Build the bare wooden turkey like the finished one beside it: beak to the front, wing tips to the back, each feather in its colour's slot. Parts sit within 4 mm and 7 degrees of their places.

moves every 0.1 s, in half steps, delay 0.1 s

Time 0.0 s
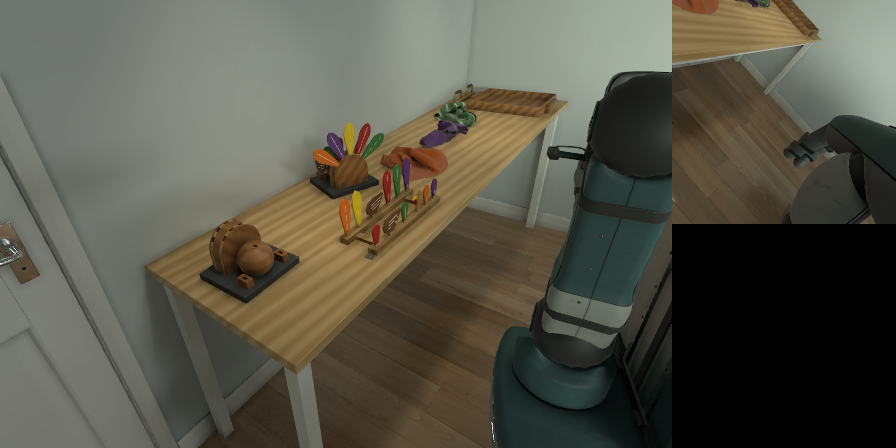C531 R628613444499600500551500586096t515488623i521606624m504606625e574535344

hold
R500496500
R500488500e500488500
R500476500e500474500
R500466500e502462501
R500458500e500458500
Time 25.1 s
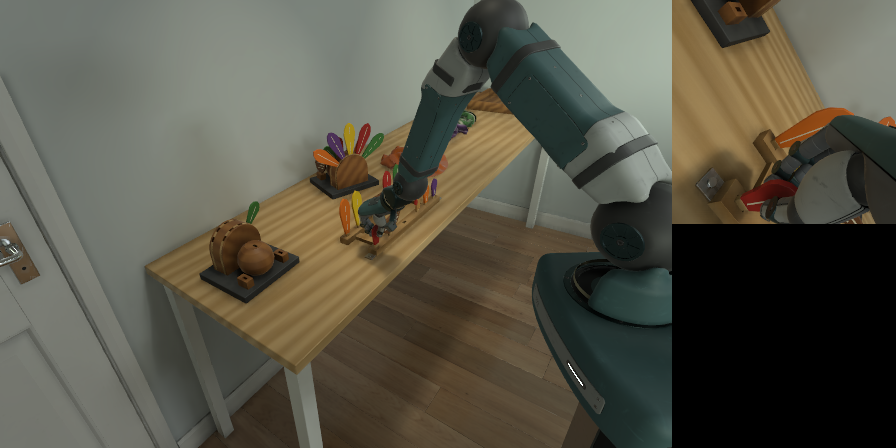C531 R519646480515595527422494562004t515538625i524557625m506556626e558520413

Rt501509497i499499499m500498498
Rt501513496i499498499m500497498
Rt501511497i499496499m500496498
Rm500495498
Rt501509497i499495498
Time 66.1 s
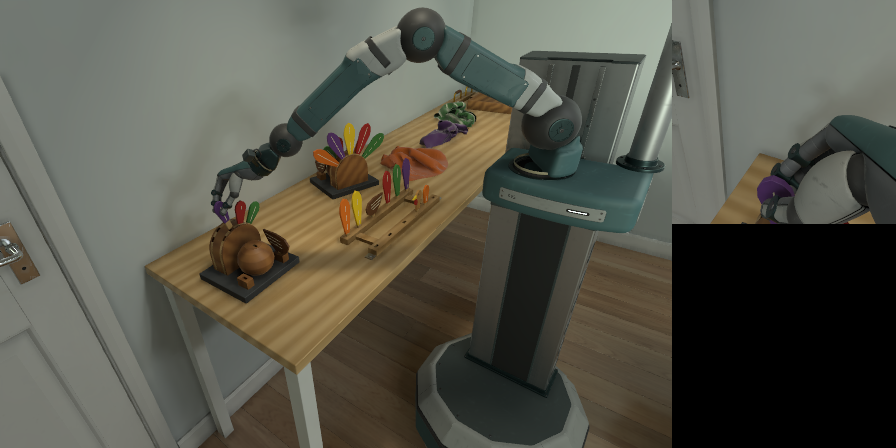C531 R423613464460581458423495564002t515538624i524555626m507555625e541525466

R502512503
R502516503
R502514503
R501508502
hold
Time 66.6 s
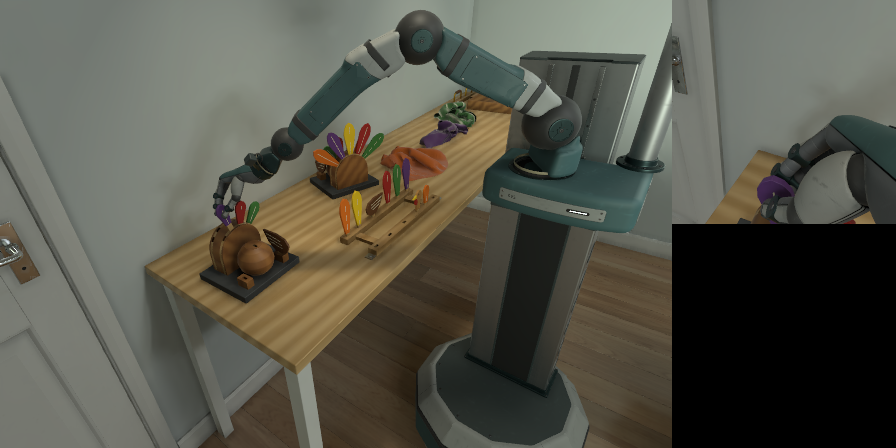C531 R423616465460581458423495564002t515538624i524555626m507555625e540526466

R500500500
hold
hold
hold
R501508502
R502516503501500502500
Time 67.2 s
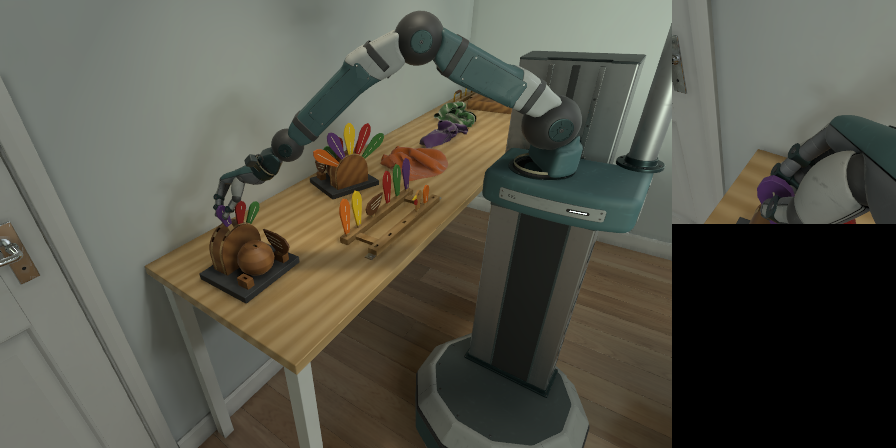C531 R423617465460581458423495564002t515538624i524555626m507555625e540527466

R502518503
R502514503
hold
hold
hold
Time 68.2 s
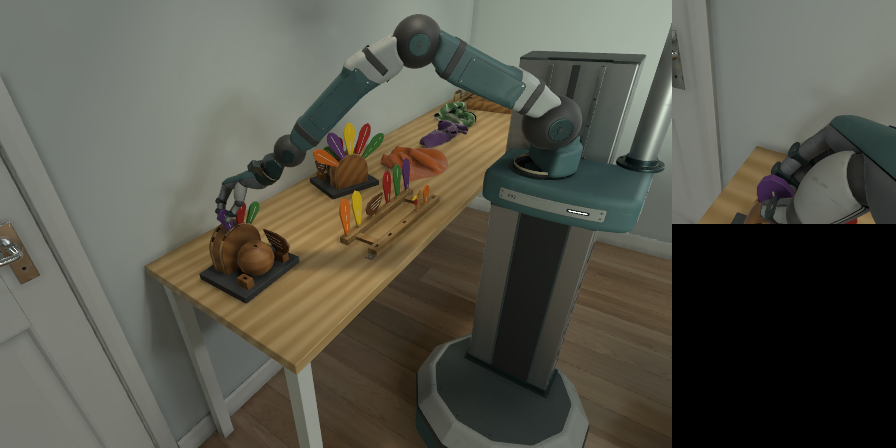C531 R424620466459581459423494564005t516536625i524556625m507556625e539528466

Rt500493500i500507500m500507500
Rt500496500i500505500m500505500
hold
hold
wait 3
R498474494t499498500i500502500m500502500
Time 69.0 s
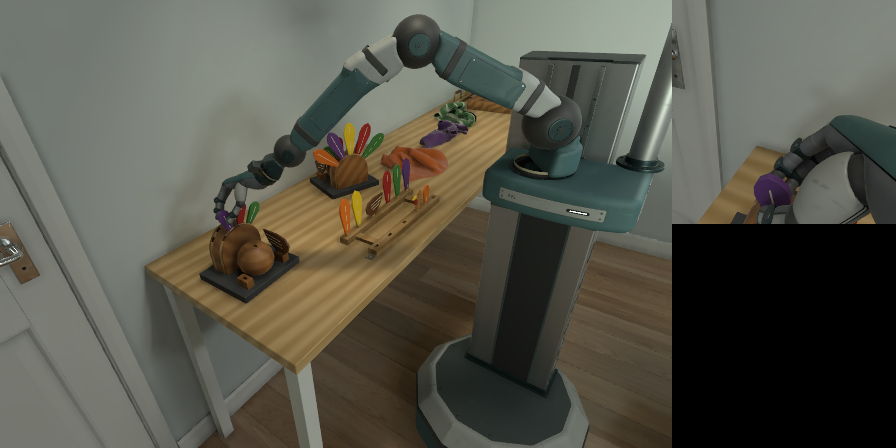C531 R424620466459581459423494564017t516531625i524563625m507563625e539528466

R497450492
R513438510502500499500i500501500
R534446532506500495500t500499500
R559460553509500493500
R580474567511502491500
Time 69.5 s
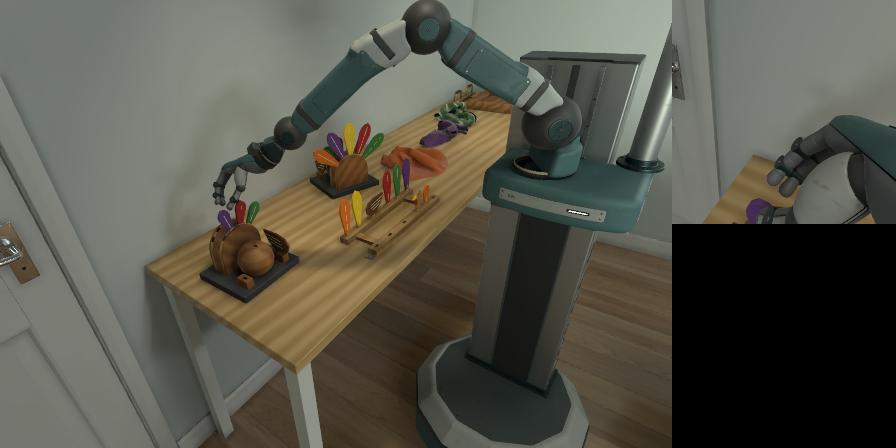C531 R428608469461583461423494564020t515529624i524564625m507565625e547517468

R591486572513502490500
R597492574513502487500
R601498571513502487500
R603500567513500487500
R606504562513500487500
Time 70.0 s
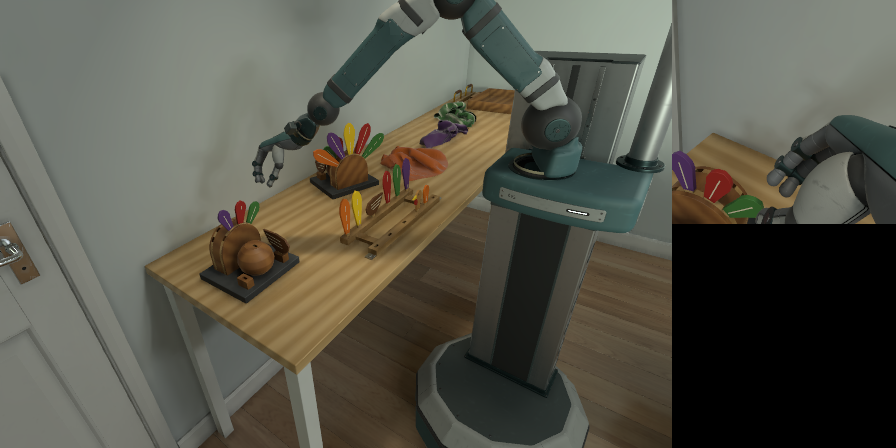C531 R454605489468590471424493564020t515529624i524564625m507565625e562504473

R608506558512500486500
R612510553512500486500
R613514549512500486500
R616522542511500484500
R612532534509500485500
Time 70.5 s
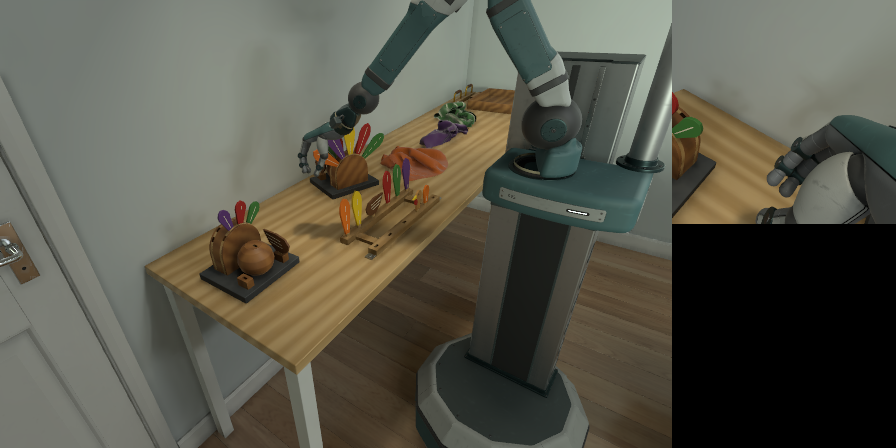C531 R484608503479596482423495564020t515529624i524564625m507565625e577495475

R605552528509500485500
R593570522507500487500
R560586512
R529594505502500496500
R511590501
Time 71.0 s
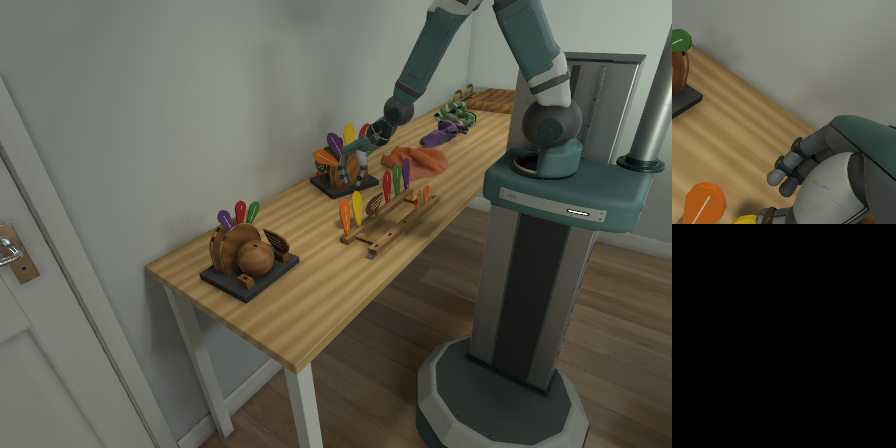C531 R506625507488598487423499564020t515529624i524564625m507565625e573499481

R506578501
R504560499
R504546499
R502526499
hold
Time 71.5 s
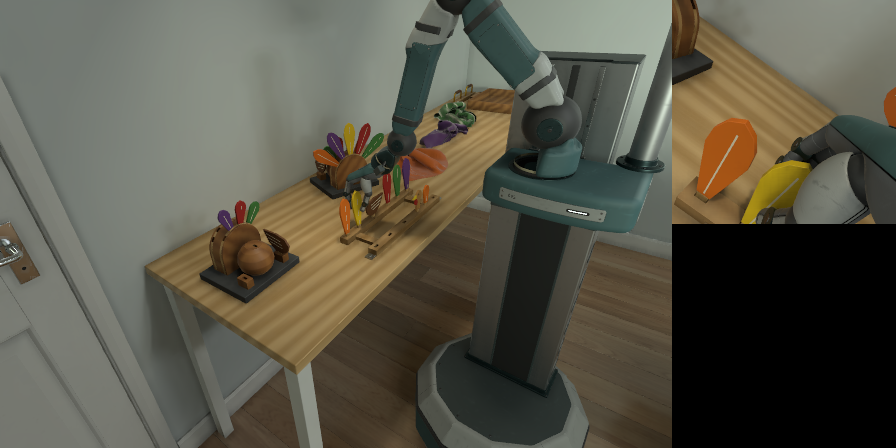C531 R508643507488599487423499563020t515529624i524564625m507565625e562508487

hold
hold
Rt500505500i500495500m500495500
hold
Rt500505500i500495500m500495500
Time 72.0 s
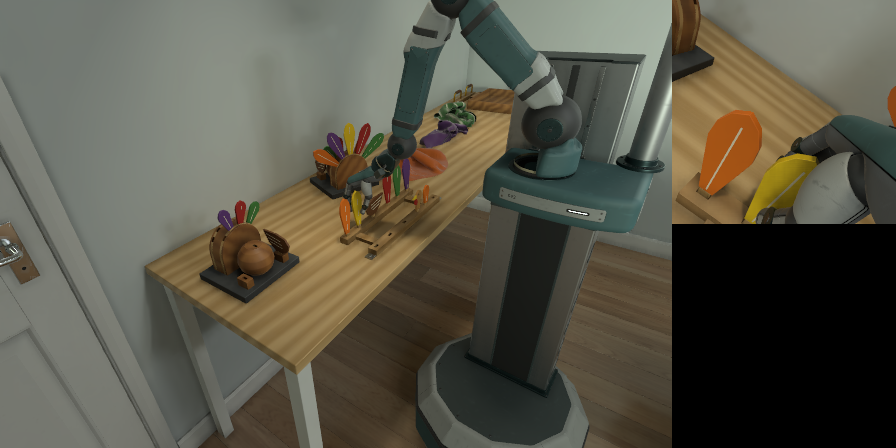C531 R508643507488599487423499563016t515531625i524562625m507562625e562508487

Rt500505500i500495500m500495500
Rt500505500i500495500m500495500
Rt500505500i500495500m500495500
Rt500505500i500494500m500494500
Rt500502499i499499499m499499499
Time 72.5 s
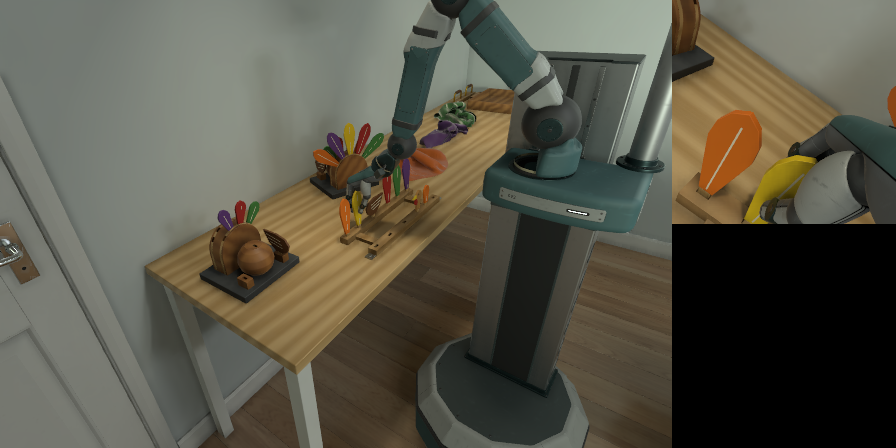C531 R508643507488599487423499563004t515537625i524555626m507556626e562508487

Rt501507497i499498498m499498498
Rt501511496i498497498m499497497
hold
Rt501509497m500496498
Ri499495498
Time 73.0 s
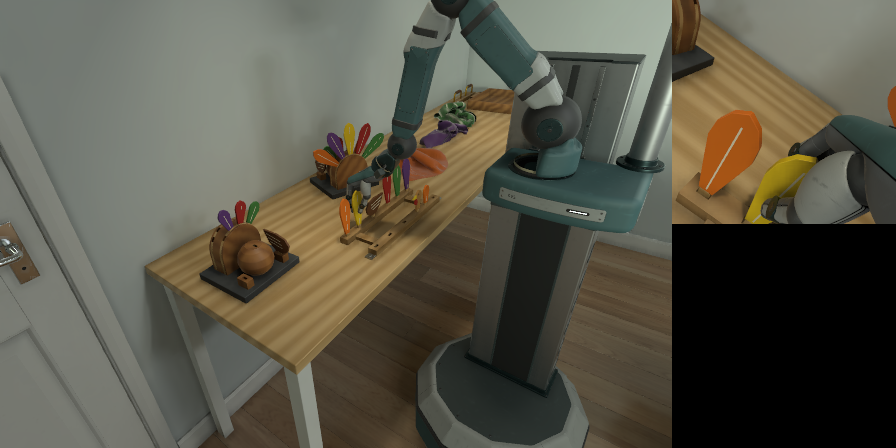C531 R508643507488599487423499563002t515539624i523555625m506555625e562508487

hold
hold
R498478501
R495458504
R485444509
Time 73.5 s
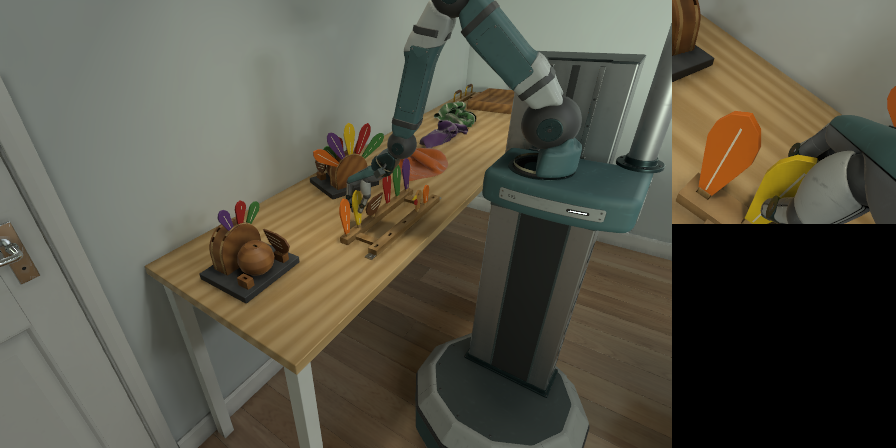C531 R507640507488599487423499563002t515538624i523555625m507555625e565505485

R469440516
R448438525501500502500
R432436533
R423436537501498502500
R415434540502498503500
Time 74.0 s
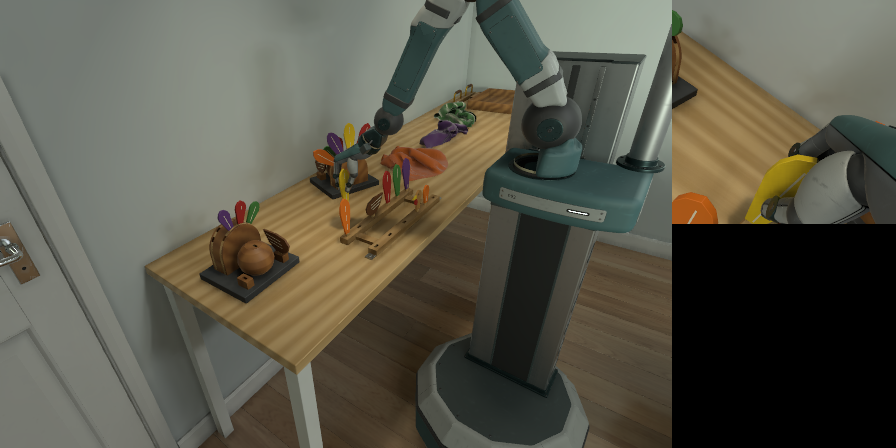C531 R493622515488599488422498563002t515538624i523555625m507555625e571500482

R413436542
R413440542502500503500
R418446538502500503500
R426452535502500503500
R438458530502500503500
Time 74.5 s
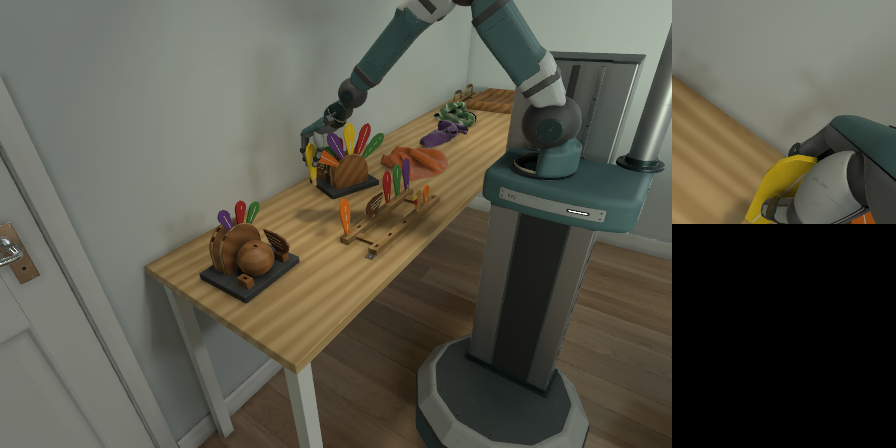C531 R472608524486598489422496562002t515538624i523555625m507555625e566504484

R448466525
R471480515
R489492506501500502500
hold
hold
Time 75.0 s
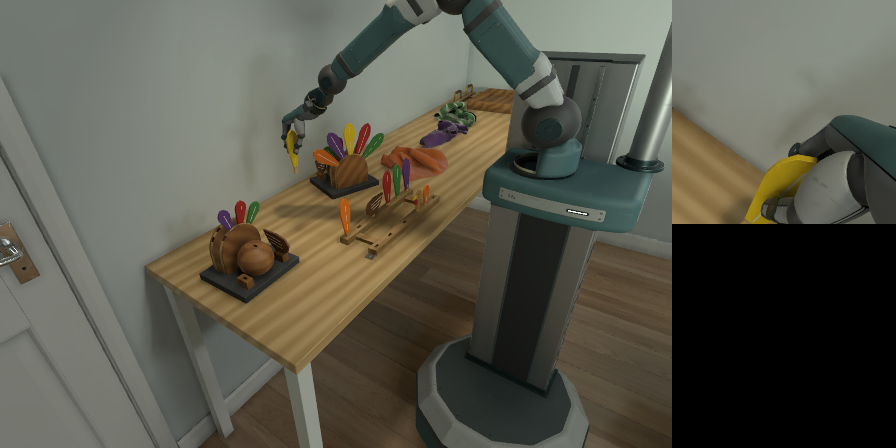C531 R463602529485598490422494562002t515538624i523555625m507555625e563506486

Rt500508498
B506500500
B518500500
B531500500
B542500501
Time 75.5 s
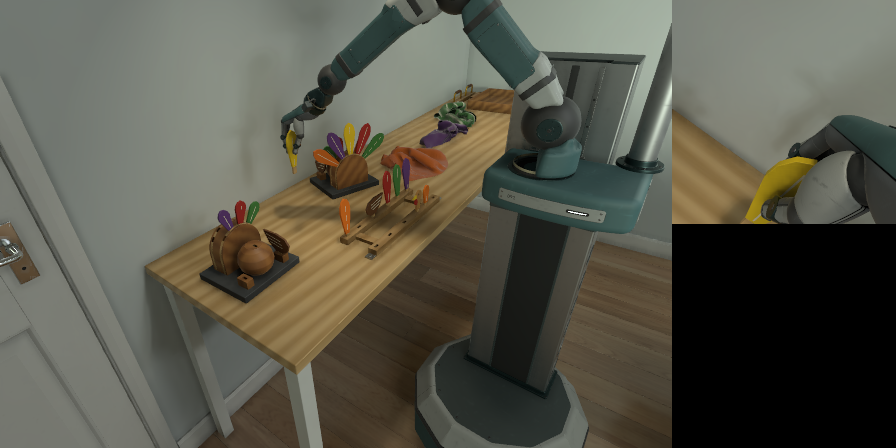C531 R461602525484598490422494562002t515538624i523555625m507555625e559506480

B551500501
B558500501
B563500502
B565500502
B563500502
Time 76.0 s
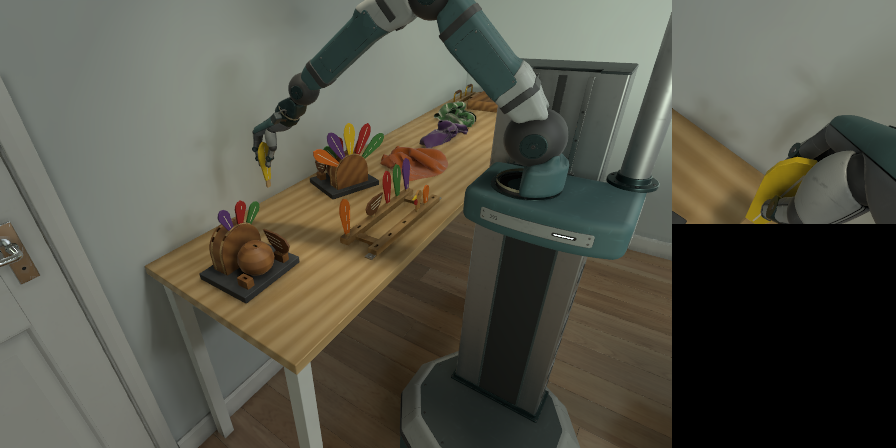C531 R441602501484598490422494562002t515538625i523555625m507555625e539506456

B560500501
B554500501
B545500501
B535500501
B524500501
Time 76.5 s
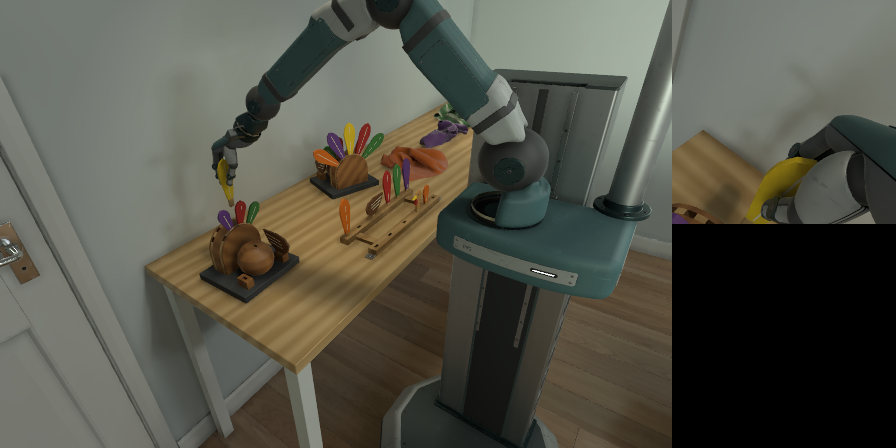C531 R422602478485598490421494561002t515538625i523555625m507555625e522506435

B511500500
hold
hold
R504516505498500497500 B500500500
R505532506497502492500
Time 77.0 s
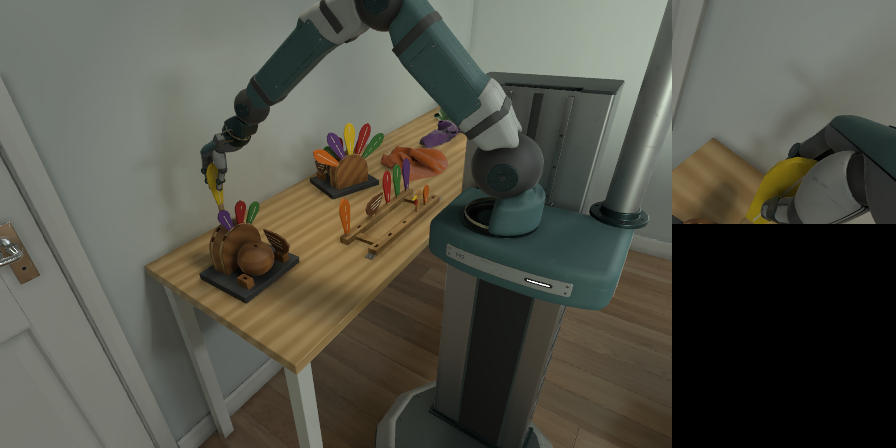C531 R420602475485598490421494561002t515538625i523555625m507555625e520507433

R505534506
R502526503499500498500
R502516499
hold
R500500500
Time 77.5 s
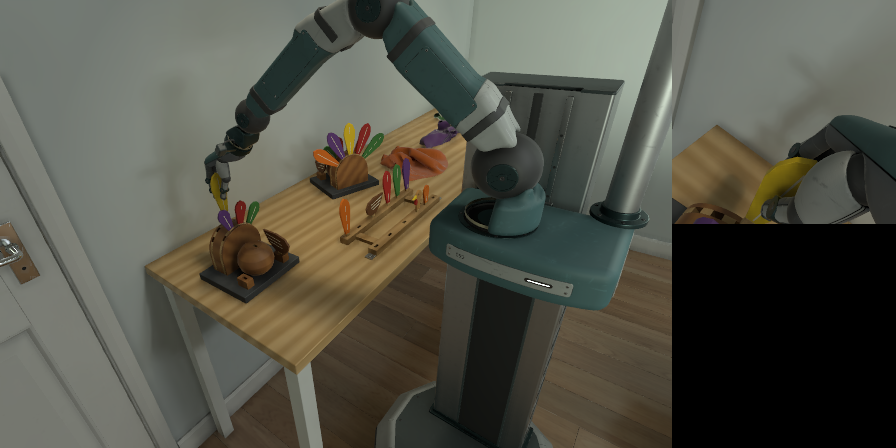C531 R420609476488599488422498562002t515538625i523555625m507555625e517509434

hold
hold
R501502502499502498500
R501504502497502500500
R501508502
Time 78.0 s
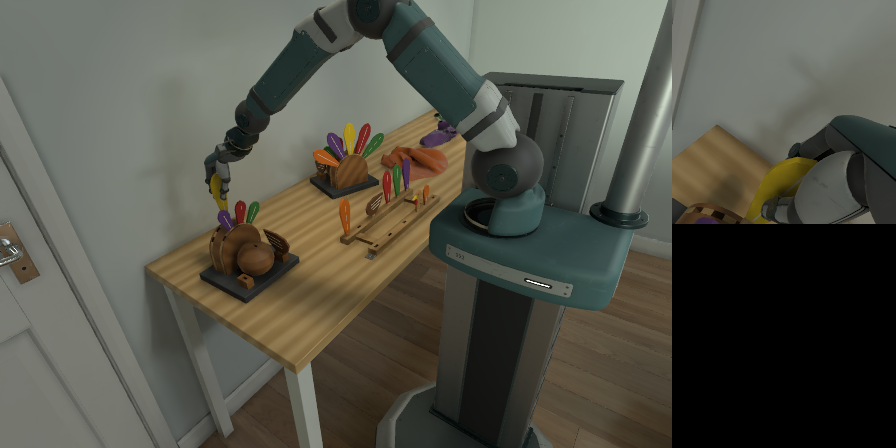C531 R421609476488599488422499563002t515538625i523555625m507555625e517509435

R500510500
R500514500t500509497i500497499
R500514500
hold
R500506500
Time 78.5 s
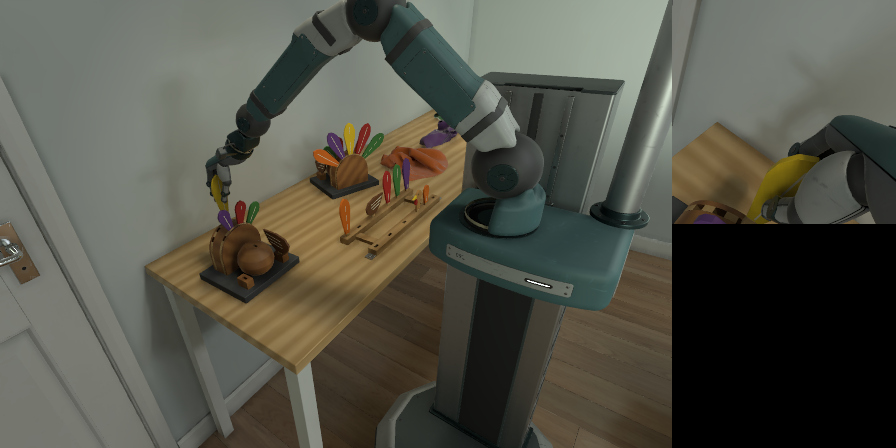C531 R421612476488599488422498563002t514539624i524555625m507555625e516510435

hold
hold
R500498500
R500492500
R500492500
R502494499500502503500
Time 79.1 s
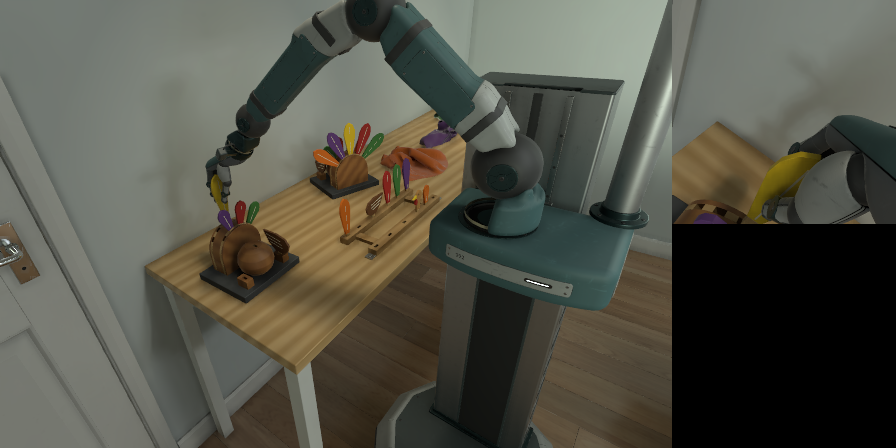C531 R421611476488599488422498563002t514539624i524555625m507556625e517510435

hold
R500498500
Rt502509497i499496499m499496499
hold
hold
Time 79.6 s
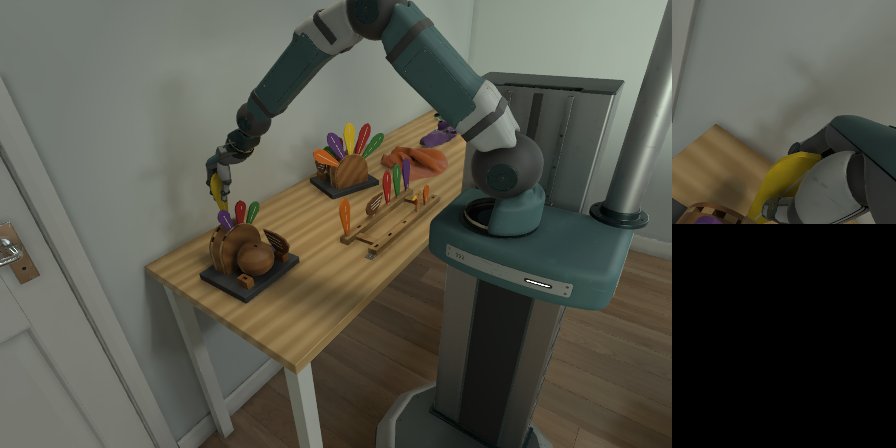C531 R421610476487598488423498564002t514539624i524555625m506556625e517509435

R500502500
R501504502501500502500
R501508502
R500510500
R499512498
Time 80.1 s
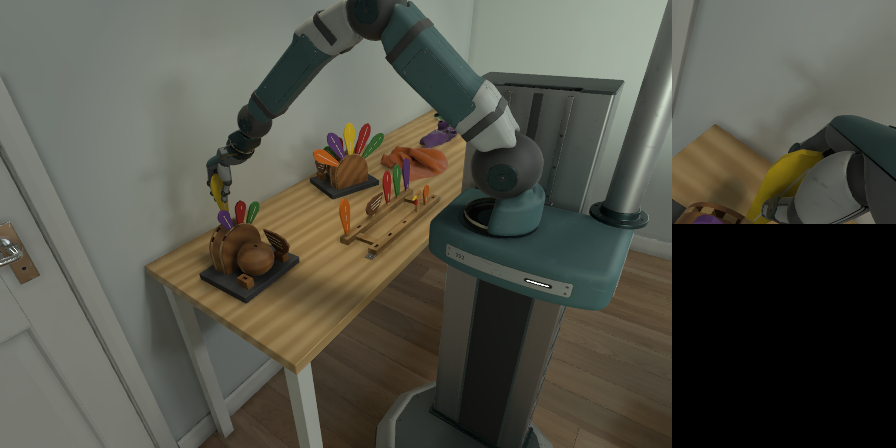C531 R421611476486598488423497564002t515539624i524555626m506556626e517510435

R500514500
R502514499
hold
hold
hold
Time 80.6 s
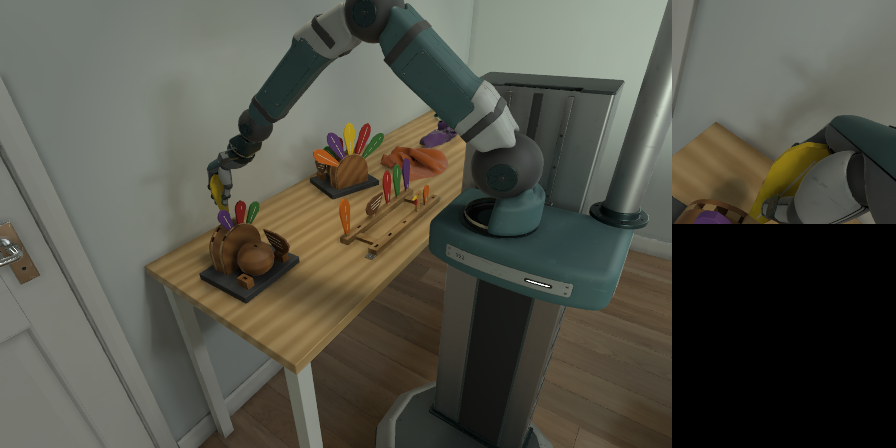C531 R421613476486598488423497564002t515539624i524556626m506556626e516511435

R500498500
R500492500
R500488500502500503500
R502490499503500508500
Rt500507497i499495498
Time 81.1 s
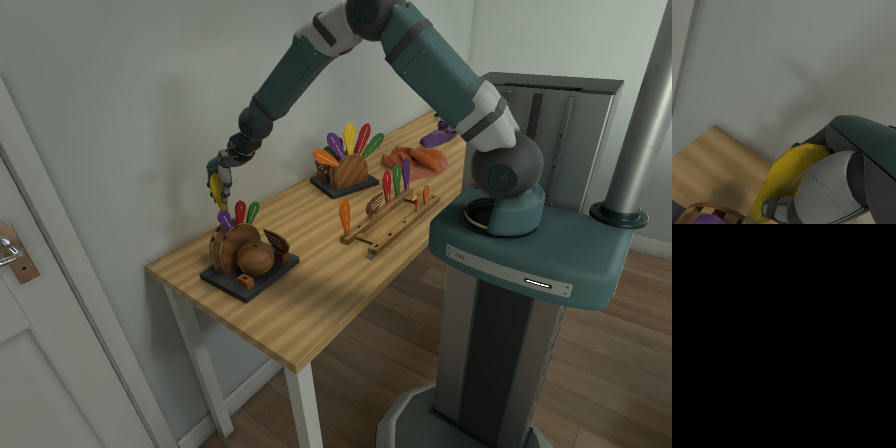C531 R421611476484598489423494563002t515539624i524556626m506556626e517509435

R500498500
hold
hold
R502504499
R501508502501498502500
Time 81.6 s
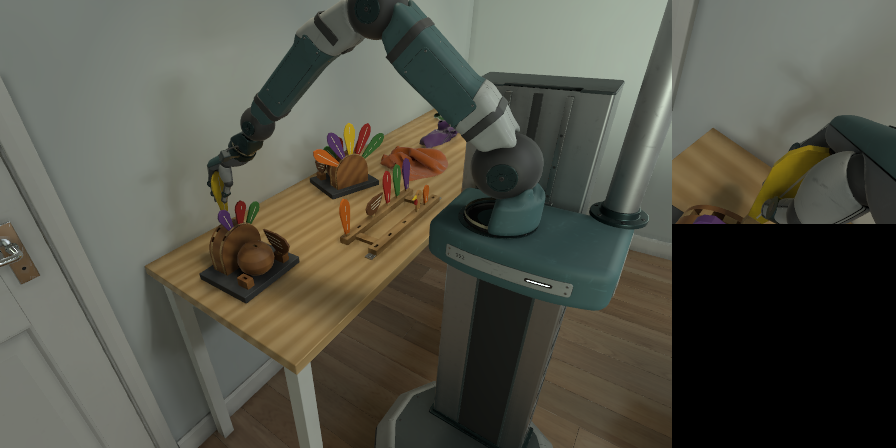C531 R421611476483598490423493564002t515538624i524555625m506556626e517509435

R501512502
R500512500500500500500
R500512500
R500514500
hold
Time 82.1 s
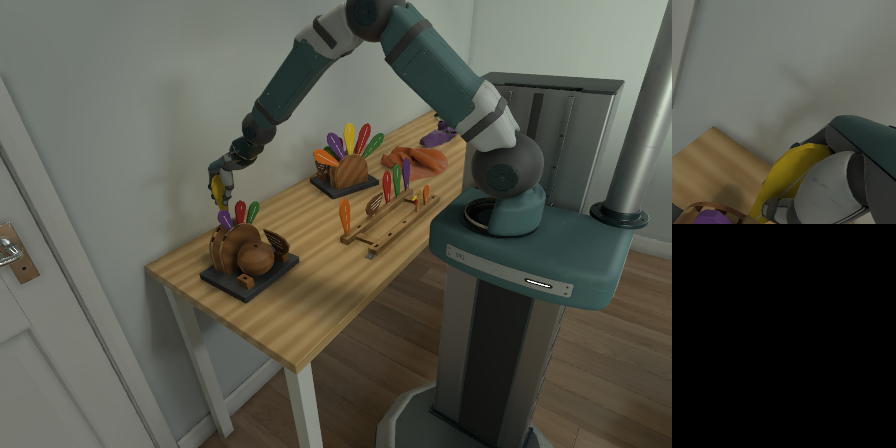C531 R421614477483598490423493563002t515538624i524555625m506556626e516511435

hold
hold
R502498499
R500494500
R500492500501500502500
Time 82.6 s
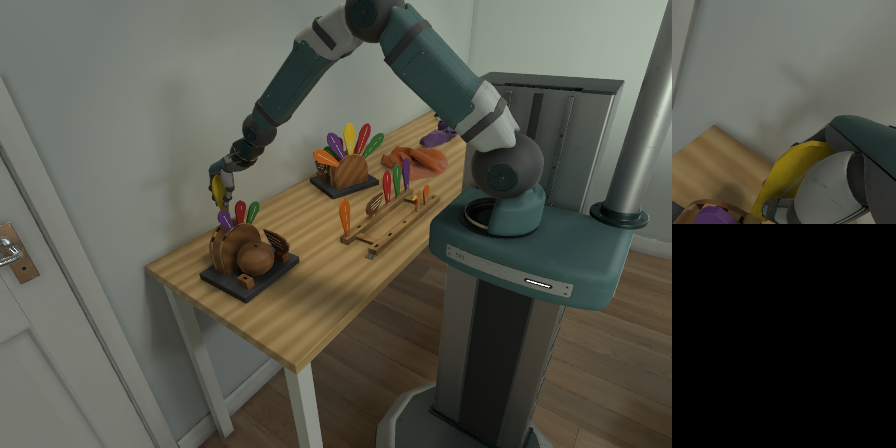C531 R421614476483598490423493563002t515538624i524555625m506556626e516510435

R500492500
Rt501508498m500495497
R500498500
hold
hold
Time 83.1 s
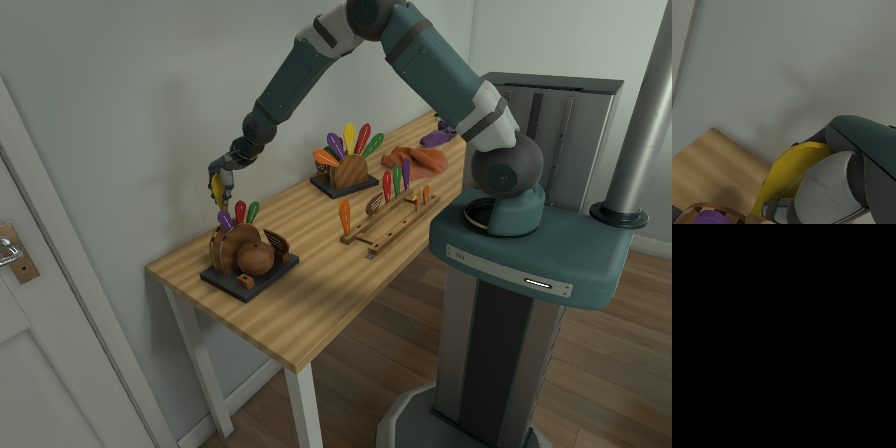C531 R421613476482598491423492563002t515538624i524555625m506555625e517510435

R500502500496502498500
R499504498494502495500
R499506498495502494500
R499508498
R500512500500500500500
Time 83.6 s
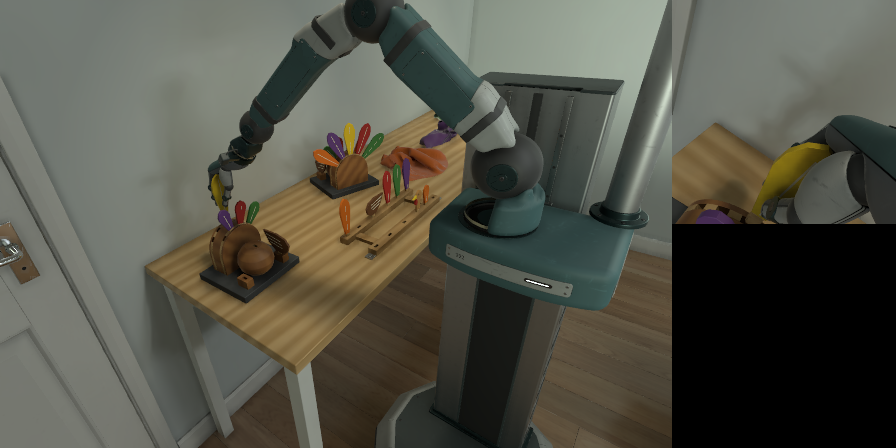C531 R421614476485598488424497564002t515538624i524555625m506555625e516511435

R500512500
R500512500
hold
hold
hold
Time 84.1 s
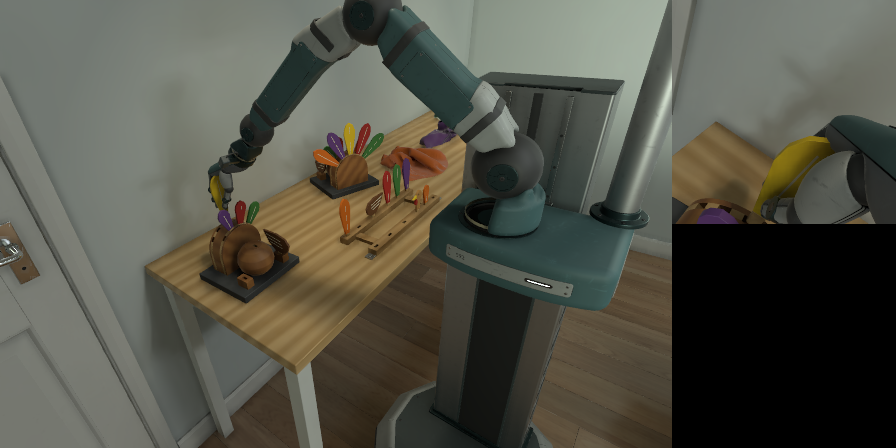C531 R420615476485598488424496564002t515538624i524555625m506555625e515512436

R503500500
R503494500
R500492497501498502500m500497499
R498490494
R498494494501498502500
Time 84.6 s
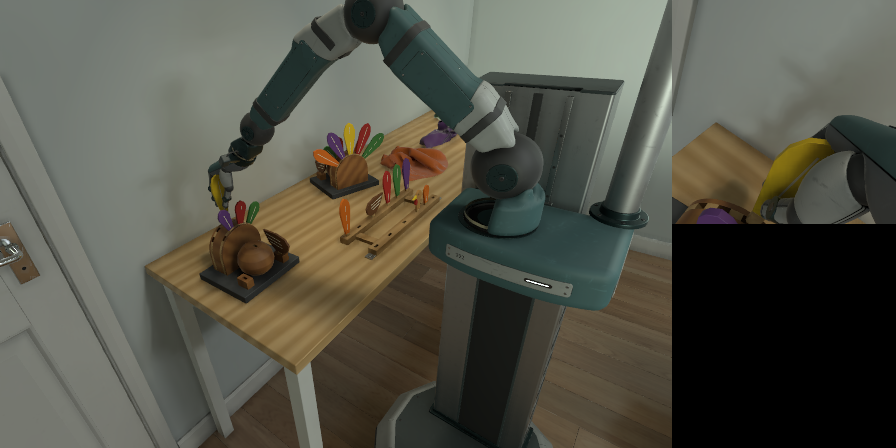C531 R421614476484598488423495564002t515538624i524555625m506555625e516511435

hold
hold
hold
R500500503502498499500
R500504503
R500508503
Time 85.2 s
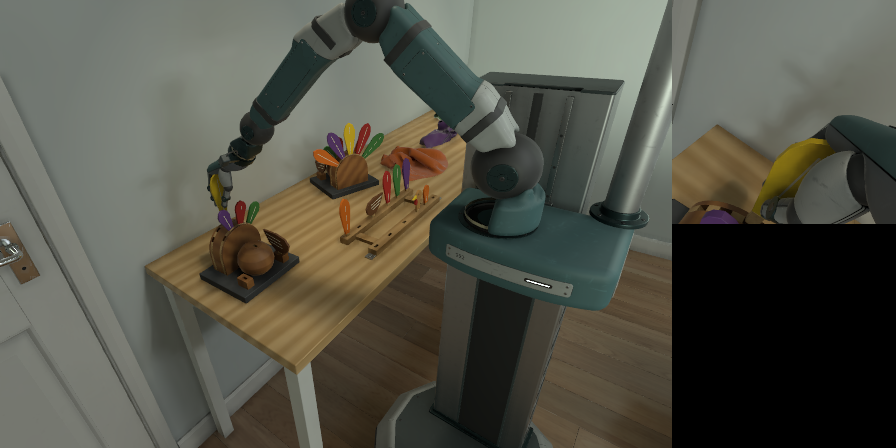C531 R420614476485598489422495563002t515538624i524555625m507555625e516511435

R500510500499500498500
R500512500
R500514500
hold
hold
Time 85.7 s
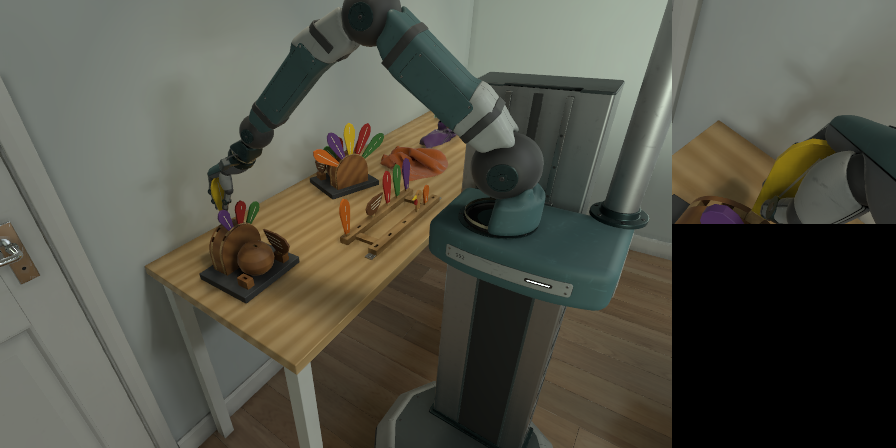C531 R420617476485598489422496563002t515538624i524555625m507555625e514512436

hold
R502508499501500502500
R500516500
R500518500
R500514500
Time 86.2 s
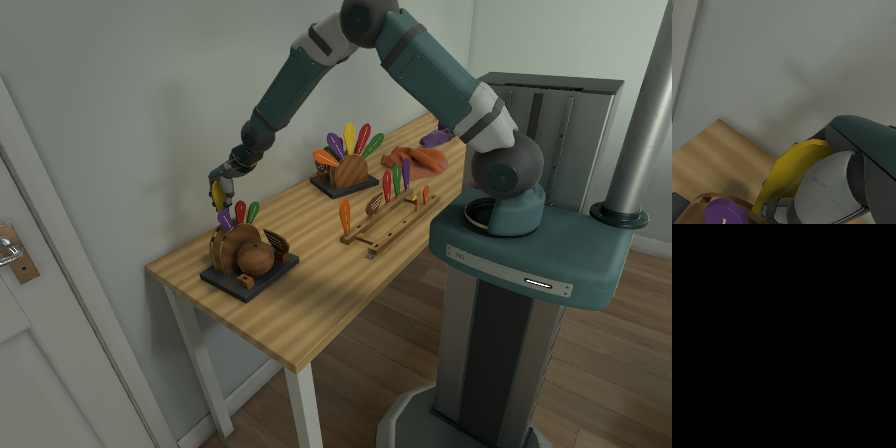C531 R420619476485598489422495563002t515538624i524555625m507555625e513513436

hold
hold
Rt500506498m500497499
Rt500502500i500499500m500499500
Rt500499500i500501500m500501500
Rt500497500i500503500m500503500
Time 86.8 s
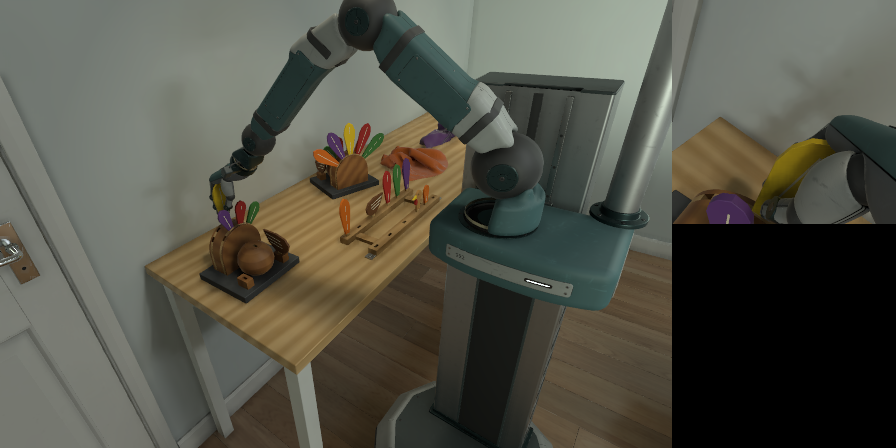C531 R420620476485598489422495563003t515537625i524555625m507556625e513514436

Rt500495500i500505500m500505500
Rt500494500i500507500m500506500
Rt500496500i500505500
hold
hold
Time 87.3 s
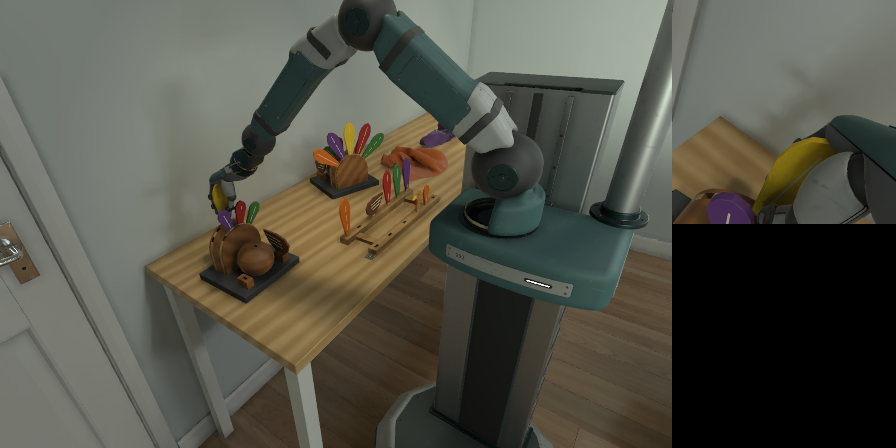C531 R420621476485598489422495563016t515531624i524562625m507562625e513514436

hold
hold
hold
hold
hold
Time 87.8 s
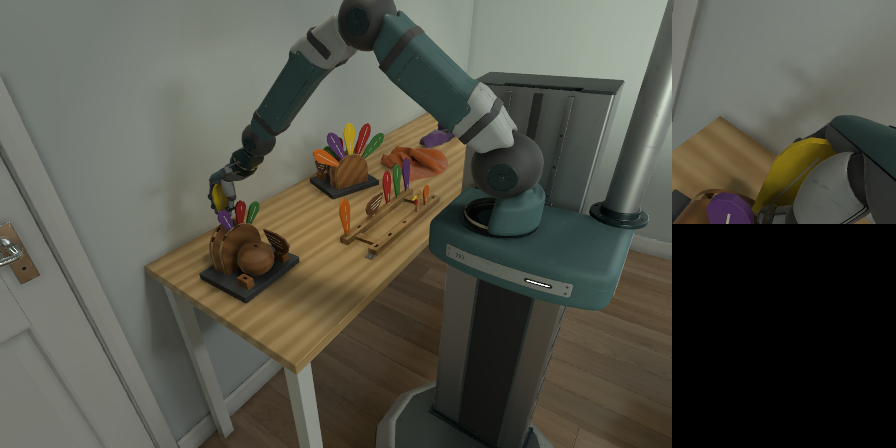C531 R420621476485598489422495563016t515531624i524562625m507562625e513514436

R500472500t500498500i500502500m500502500
R500440500
R500416500
R507408502
R530414517503500498500
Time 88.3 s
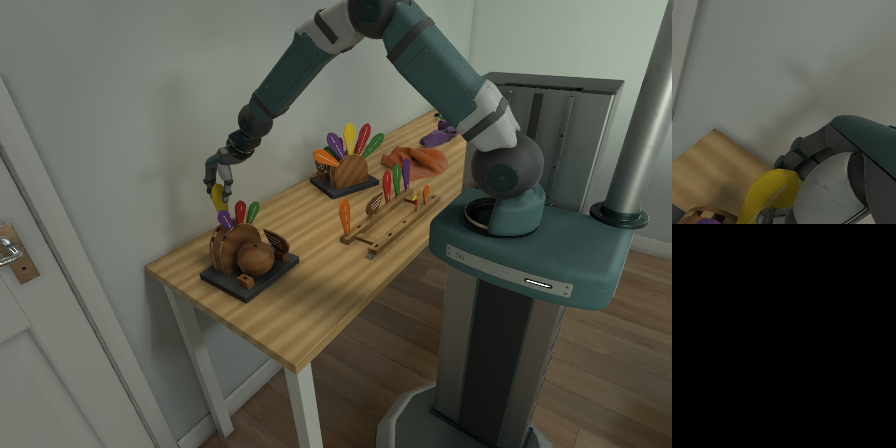C531 R421605476485598490422494563020t515529624i524564625m507564625e520507433

R561434534508500494500
R591470547511500492500
R610502552513500490500
R619522551512500489500
R621532547512502489500
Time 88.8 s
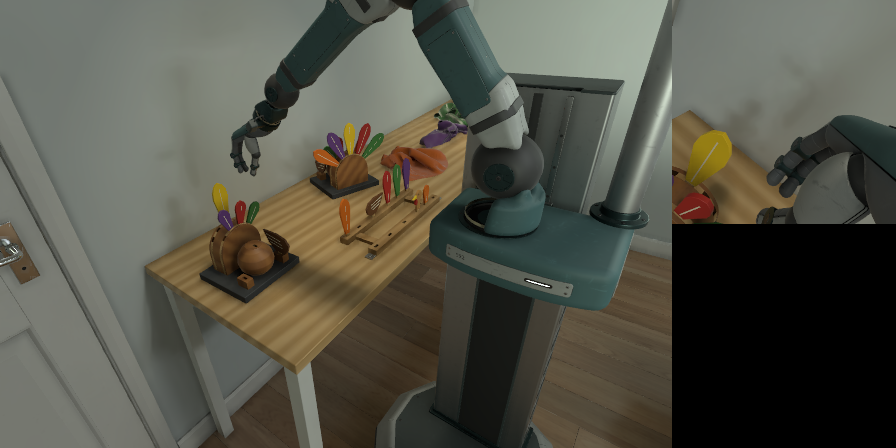C531 R445598488491600499422494562020t515529624i524564625m507564625e534498432

R623536543512502489500
R625540536512500486500
R625544529512500486500
R622548523510500487500
R622556515510502487500
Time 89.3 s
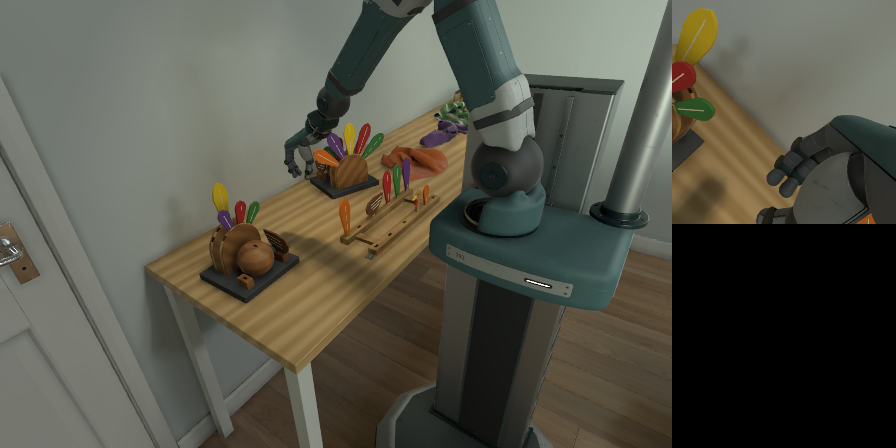C531 R478609496502600509422496562020t515529624i524564625m507564625e544494433

R614566509509500486500
R588582504506500488500
R557592502504500492500
R531592501
R514584502
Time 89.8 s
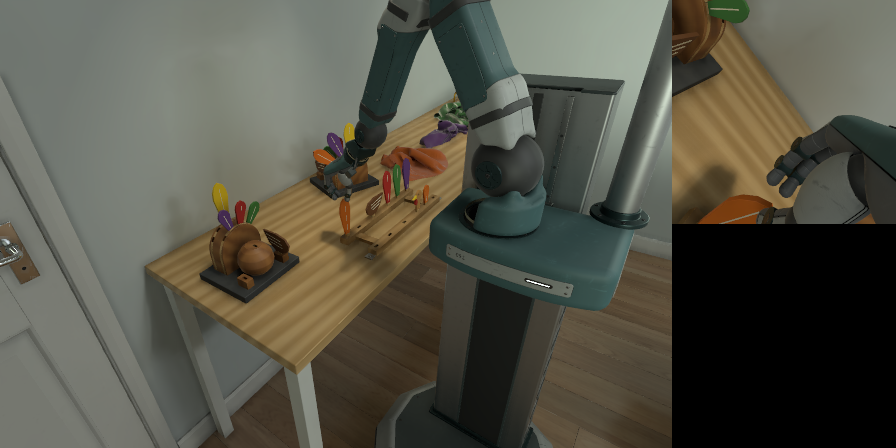C531 R498631497510598515422499562020t515529624i524564625m507564625e541499444

R507568500
R504552499
R502528499
R500510500
hold
